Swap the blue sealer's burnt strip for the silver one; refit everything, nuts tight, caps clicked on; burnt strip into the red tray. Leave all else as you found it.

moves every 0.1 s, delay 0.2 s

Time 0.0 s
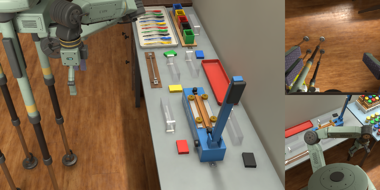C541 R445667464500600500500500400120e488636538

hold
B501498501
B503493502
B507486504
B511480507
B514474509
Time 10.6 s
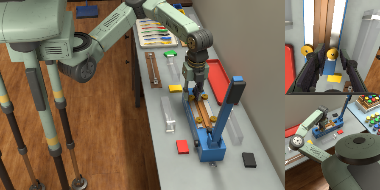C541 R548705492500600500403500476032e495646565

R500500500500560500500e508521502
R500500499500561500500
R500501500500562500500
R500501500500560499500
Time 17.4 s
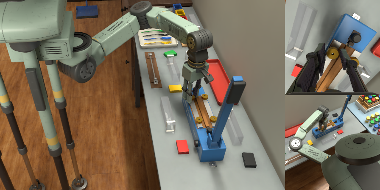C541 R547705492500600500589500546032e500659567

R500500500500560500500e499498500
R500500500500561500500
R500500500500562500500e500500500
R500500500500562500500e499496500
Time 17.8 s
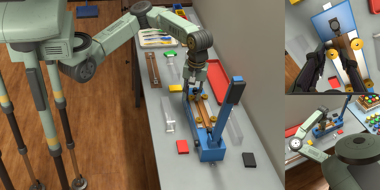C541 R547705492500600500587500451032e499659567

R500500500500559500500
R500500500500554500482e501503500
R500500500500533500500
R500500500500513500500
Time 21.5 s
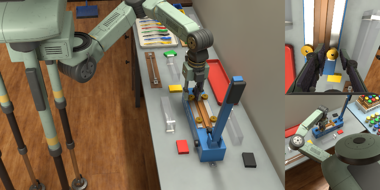C541 R547705492500600500403500476032e495645565

R500500500500558500500
R500500500500560499500
R500500500500561499500e507521502
R500501500501560500500
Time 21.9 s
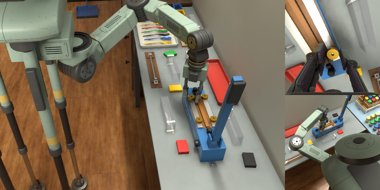C541 R548705492500600500409500541032e496650566

R500501500500561500500
R500500500500562500500e503508500
R500499500500561500500e501500499
R500500500501561500500
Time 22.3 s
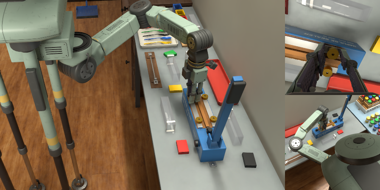C541 R547705492500600500486500599032e499659567

R500501500500561500500e499498500
R500500500500560500500
R500499501500561500500e501503500
R500500500500562500500e499497500
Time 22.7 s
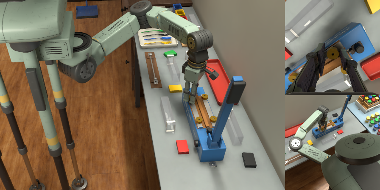C541 R548705492500600500559500581032e499659567

R500501500500561500500
R500500500500560500500e500500500
R500500500500561500500e499497500
R500500500500560500500
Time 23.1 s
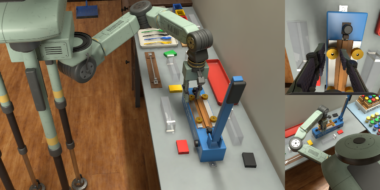C541 R547705492500600500600500503032e499659567

R500500500500562500500e500500500
R501500500500561500500e500500500
R500499500500560500500e501503500
R500500499500555500482e499497500
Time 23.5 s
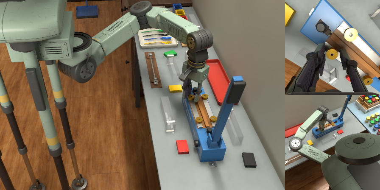C541 R548705492500600500557500418032e499659567

R500500500500534500500
hold
hold
hold
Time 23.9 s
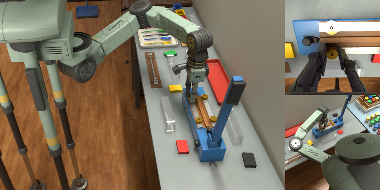C541 R547705492500600500508500400024e499659567

hold
R500501500500496500500
R500501500500477500500
R500500500500455500500e494482499
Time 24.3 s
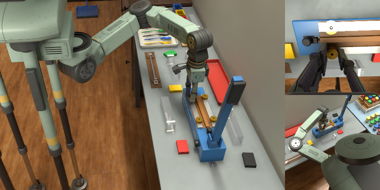C541 R547705492500600500510500401023e499658567

R500501500500442500500
R500501500500440500500
R500501500500439500500
R500500500500440500500e498494499
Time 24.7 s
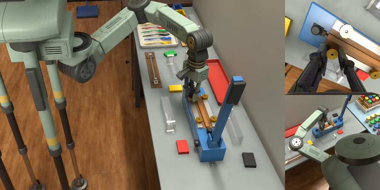C541 R548705492500600500568500427023e497653566

R500501500500439500500e500498499
R500501500500439500500e502504500
R500501499500438500500
R500500499500438500500e500500500
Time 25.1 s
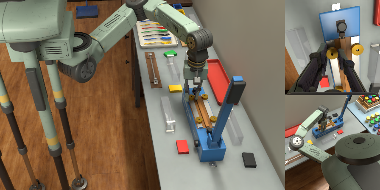C541 R548705492500600500599500517023e496649566

R500501499500439500500e500501501
R500501499499439500500e501504501
R500501499500439500500e500501501
R500500499500439500500e499498500
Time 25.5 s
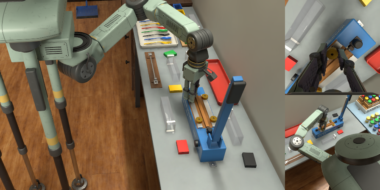C541 R547705492500600500547500588023e496648566

R500500499500439500500e500500500
R501500499500439500500e500500500
R501500499500440499500e501503501
R501500499500438499500e500500500
